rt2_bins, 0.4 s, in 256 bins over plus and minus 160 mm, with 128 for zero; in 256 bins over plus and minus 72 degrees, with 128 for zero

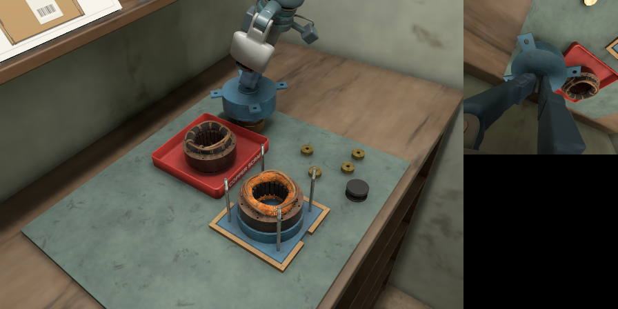R 593 -475 135, 35 -5 -94, 11 99 -1, 11. Camera 412 180 545, 25 -71 -66, -96 -28 -6

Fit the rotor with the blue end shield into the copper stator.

0 128 128 133 128 128 128 255
